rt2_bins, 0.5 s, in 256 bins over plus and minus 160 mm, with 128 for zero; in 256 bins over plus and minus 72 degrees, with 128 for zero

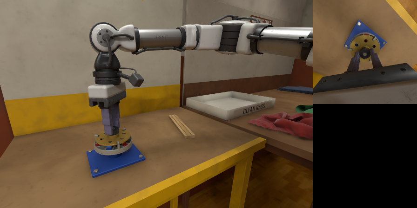R 539 442 94, 0 0 -100, -94 35 0, 31. Base. Camera 137 385 265, 95 -16 -26, -17 -99 0

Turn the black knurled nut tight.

0 128 128 128 129 128 22 192 128 128 128
